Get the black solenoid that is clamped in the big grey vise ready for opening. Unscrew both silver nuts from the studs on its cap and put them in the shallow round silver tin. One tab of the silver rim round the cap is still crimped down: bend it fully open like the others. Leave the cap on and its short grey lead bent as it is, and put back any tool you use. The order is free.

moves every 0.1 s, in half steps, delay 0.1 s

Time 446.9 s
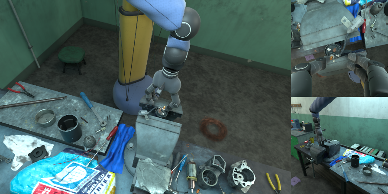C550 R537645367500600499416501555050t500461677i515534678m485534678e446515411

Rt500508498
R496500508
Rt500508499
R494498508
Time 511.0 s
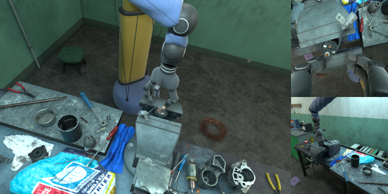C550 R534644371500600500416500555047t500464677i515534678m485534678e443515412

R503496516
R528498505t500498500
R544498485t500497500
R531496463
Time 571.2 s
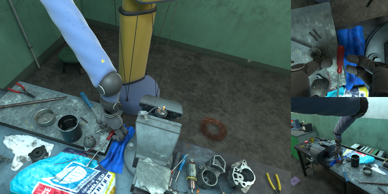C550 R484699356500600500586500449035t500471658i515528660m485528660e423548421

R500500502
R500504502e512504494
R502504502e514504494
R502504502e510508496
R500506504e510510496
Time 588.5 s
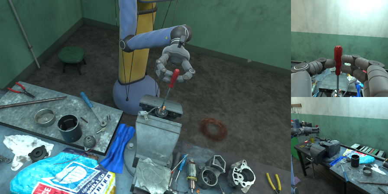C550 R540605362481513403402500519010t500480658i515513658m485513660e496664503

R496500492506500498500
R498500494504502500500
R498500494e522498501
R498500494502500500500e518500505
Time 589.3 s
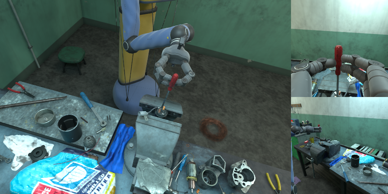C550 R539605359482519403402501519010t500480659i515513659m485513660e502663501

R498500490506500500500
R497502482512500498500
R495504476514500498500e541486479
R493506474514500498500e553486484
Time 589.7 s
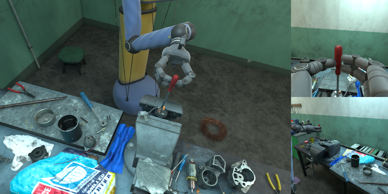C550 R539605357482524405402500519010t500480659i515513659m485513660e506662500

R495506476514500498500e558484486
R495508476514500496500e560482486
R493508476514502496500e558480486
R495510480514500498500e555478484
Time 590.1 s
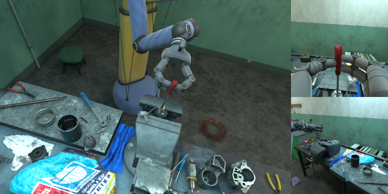C550 R538606352483534407402501519010t500480659i515513659m485513660e518659497

R496508488e534486489
Re510496494
hold
hold
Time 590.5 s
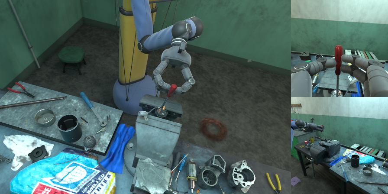C550 R538607350483538409402500519010t500480659i515513659m485513660e526656496

hold
Ri500485492m500486492
R502504500
R498506494506500500500e520488493
R496510486512500498500e544478485
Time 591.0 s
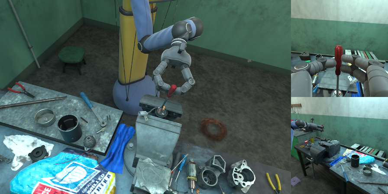C550 R538607350483538409402501519010t500480659i515513659m485513660e526656495

R499510484512500498500e550474486
R497512484510500498500e546476487
R497512484510502498500e544476487
R495514484510502498500i500487494e542476485
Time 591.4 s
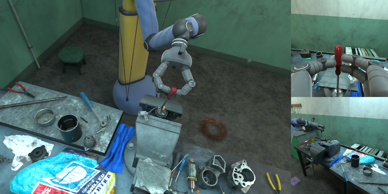C550 R538608347484545412402501518010t500480658i515513658m485513660e537651493

R495514484e526484489
R496512490504500500500e508494492
R496510494
hold
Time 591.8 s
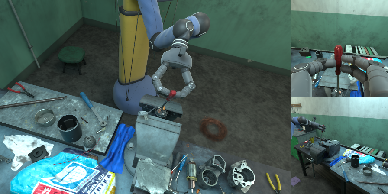C550 R537609346484549414402501519010t500480658i515513658m485513660e543648492

hold
hold
hold
hold
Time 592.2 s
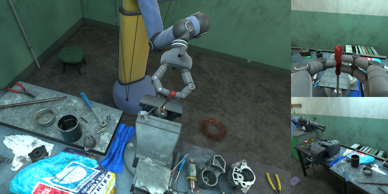C550 R537609345484549414402501519010t500480659i515513658m485513660e543648492

hold
hold
R498508496504500500500
R498510494506500500500
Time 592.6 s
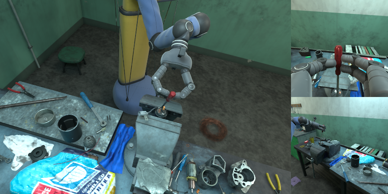C550 R537609345484549414402501519010t500480659i515513658m485513660e543648491

R498512492506500500500e516486491
R498514490506500500500e526482495
R498514490506500500500e530482497
R496514490506500498500e528482497
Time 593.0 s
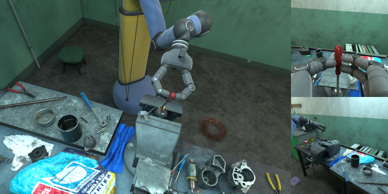C550 R537609344484552416402500519010t500480659i515513658m485513660e548645490

Re516490497
hold
R500504506
hold
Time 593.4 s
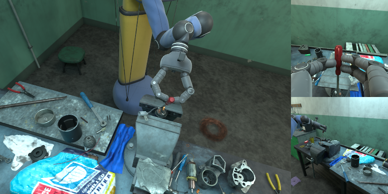C550 R536611342485555418402501519010t500480659i515513659m485513660e552642489

hold
R502498512494500502500
R501492518486500504500
R503488528482500505500e441548540
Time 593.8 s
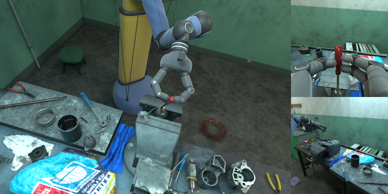C550 R536611343484553417402501519010t500481659i515513659m485513660e551643491

R507484534478500505500e413556537
R507482536476500505500e414554545
R507484536476500505500e430544554
R509486538476500505500i500486492e438540558
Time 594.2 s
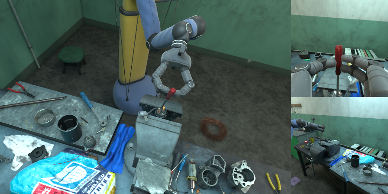C550 R537608349482540410402500519010t500481659i515513659m485513660e538654500

R509490536476498505500e440538556
R507492528480498503500e451528542
R505494520486500502500e465518527
R502496512492500502500
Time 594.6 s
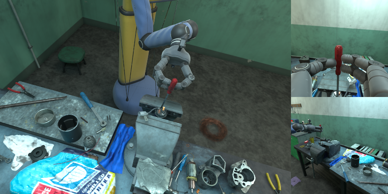C550 R539606355482525405402500519010t500481659i515513659m485513660e527661511

hold
hold
hold
R500498502500500500500
R500502500
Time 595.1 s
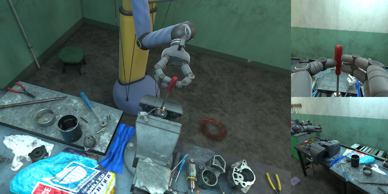C550 R539606356482522404402500519010t500481659i515513659m485513660e525662513

R500502500
R500502502500500500500
R500500504
R502500504
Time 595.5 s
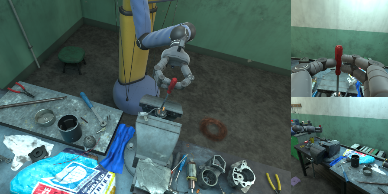C550 R539607356482523404402500519010t500481659i515513659m485513660e524662513

R502500504
R502502504
R500502504
R500502504
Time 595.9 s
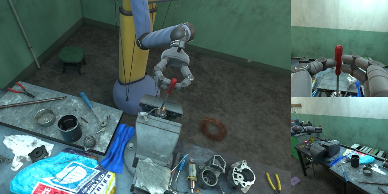C550 R539608356482523404402500519010t500481659i515513659m485513660e524662514

R502496502
R502496502
hold
Ri500485491
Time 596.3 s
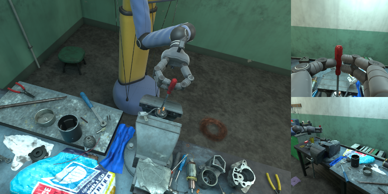C550 R539608356482523404402500519010t500481659i515513659m485513660e524662514

hold
hold
R498498496504500500500
R496498486510502498500
R497500482514502498500
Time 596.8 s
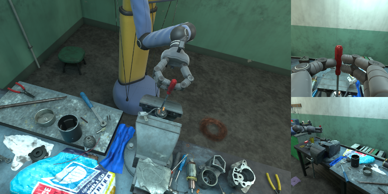C550 R538608355481525405402500519010t500481659i515513659m485513660e525662513

R497500482514500498500
R497500484512500496500
R494500486512500496500
R496502486512500498500
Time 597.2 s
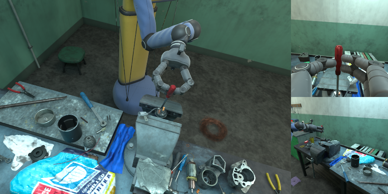C550 R538609351482535408402500520010t500481659i515513659m485513660e533657505

R498502486512500498500
R498502490
R498502492
hold
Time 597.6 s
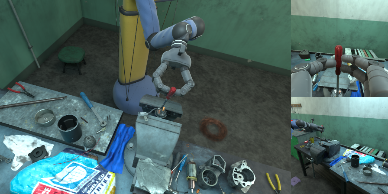C550 R538609349482541411402500519010t500481659i515513659m485513660e538653500

hold
R496502492502500500500
R496504490504500500500
R496504488504500500500
R496504486504500500500i500486494
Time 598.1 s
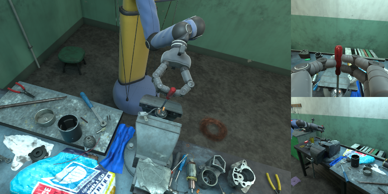C550 R538609349483542411402500519010t500480659i515513658m485513660e539653500

R494506486504500500500
R494506486504500500500
R494506486
hold
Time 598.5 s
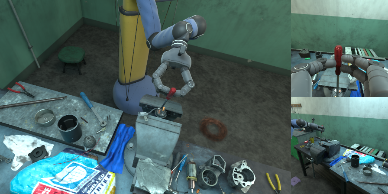C550 R538610349483544412402500519010t500480658i515513658m485513660e540652498

hold
R493506484504500500500
hold
R493508482504500500500
R493508480504500500500
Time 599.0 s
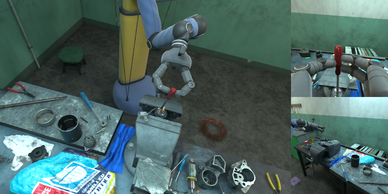C550 R538610348483545412402500519010t500480658i515513658m485513660e541651497

R493508480506502498500
hold
hold
R491508480
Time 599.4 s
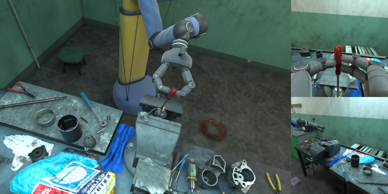C550 R538610348483547413402500519011t500480658i515513657m485513659e542650496

hold
hold
R492506488498500502500
R494502498492500504500
R496500504488500504500
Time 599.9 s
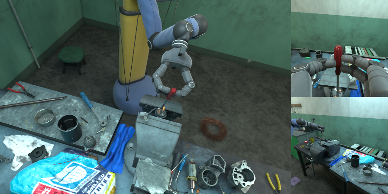C550 R538610348483545412402500519010t500480658i515513657m485513659e541651497

R498496510488500502500
R500494514488500502500
R501492518488500504500
R503490520488500504500
